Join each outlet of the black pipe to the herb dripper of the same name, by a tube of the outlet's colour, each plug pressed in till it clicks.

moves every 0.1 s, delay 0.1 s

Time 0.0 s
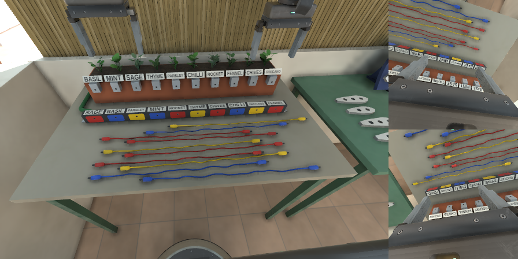C549 R560554369500600500400500491110e578488308 L452544351501600500400501490110e432481289

hold
R500498500 L500498500
R500492500e500492500 L500492500e500492500
R500484500e501483500 L500484500e499483500
R500476499e500476500 L500476499e500476500
R500471499e496475499 L500471499e504475499
R500471499e496475499 L500471499e505475499
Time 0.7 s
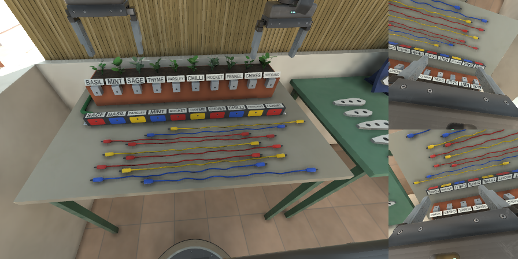C549 R560554369500600500400500491110e577488307 L452544351501600500400501490110e432480288

R500474500e498476500 L500474500e503476499
R500478500e500478500 L500478500e499477500
R500478501e500478500 L500478501e499478500
R500478500e500478500 L500478500e500478501
R500477500e500478500 L500477500e500478500
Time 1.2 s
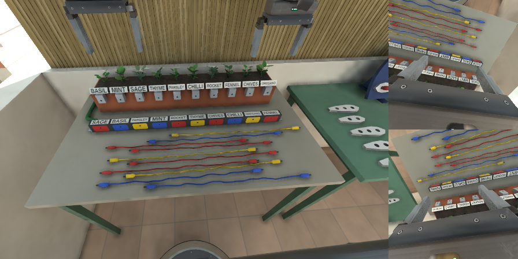C549 R560553369500600500400500491110e576488307 L452543351501600500400501490110e433480288

R500480499e502478500 L500480500e498478501
R500485500e506481501 L500485500e493480502
hold
hold
hold
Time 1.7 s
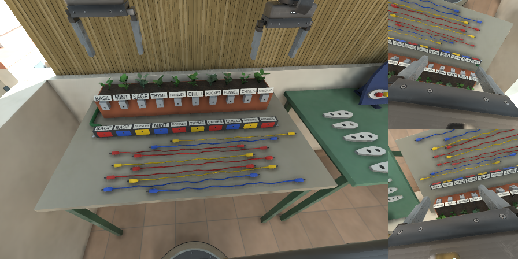C549 R560555369500600500400500491110e578488308 L452544351501600500400501490110e432481289

hold
hold
hold
B501500495
B505500482
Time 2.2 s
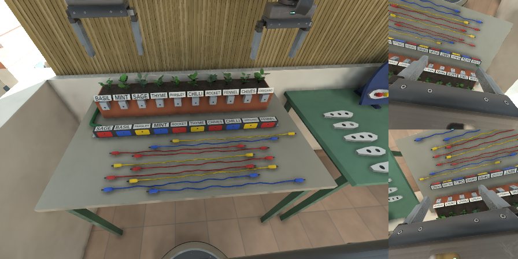C549 R560555369500600500400500491110e578488308 L452544351501600500400501490110e432481289

R501500500 B511500463
L503500502 B516499446
R505502502 B518499438
B518499438
B515499448
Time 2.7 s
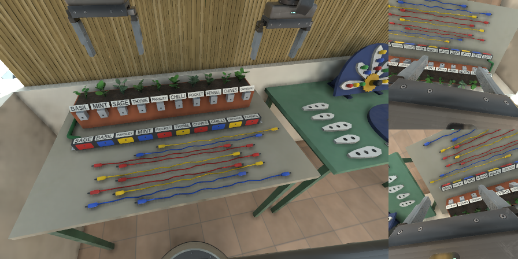C549 R560554369500600500400500491110e578488307 L452544351501600500400501490110e433481289

B511500463
R496497497 B506500483
R495498498 L495499497 B509500501
B522500514
B537501523
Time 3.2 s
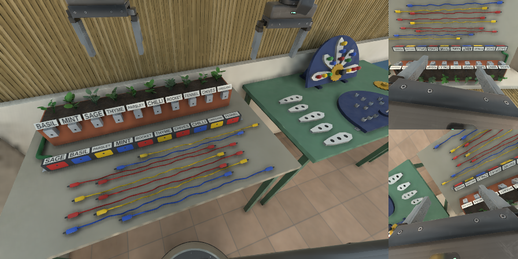C549 R560555369500600500400500491110e577488308 L452544351500600500400500490110e432481289

R498504508 B544501527
B540501524
L499501502 B529500516
R501496493 L501496493
hold
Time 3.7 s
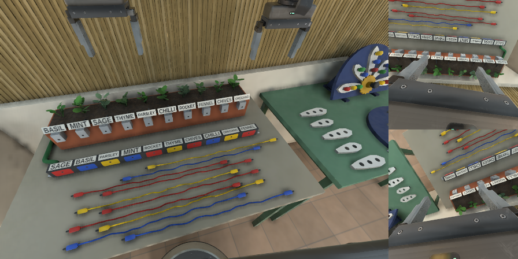C549 R560556368500600499400500491110e578488304 L452546350501600498400501490110e433481285

hold
hold
hold
R498503505
hold
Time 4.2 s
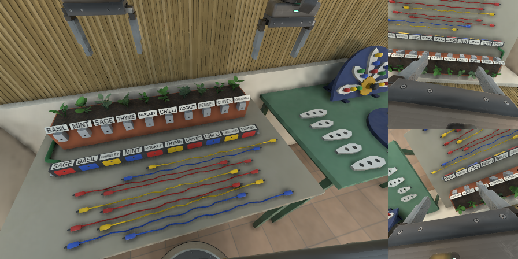C548 R560552368500600501400500491110e579488310 L452542350500600501400501491110e430480290

hold
hold
hold
hold
R500503495500497500460 L499503494500502500460 B500500500
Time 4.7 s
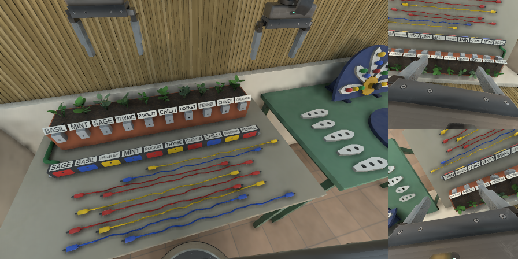C549 R560555369500600499400500491110e577488307 L452545351501600499400501490110e432481287

R500514501498494500460e502501501 L498514499498505500460
R501525502496489499460e503503502 L497525499496509500460
R503529498495484499460e503505504 L496531492495512500460e481505504
R503531491495481499460e506510508 L495534484495515500460e479507505
R503532489495480498462e506513510 L495536481495516500460e481509507
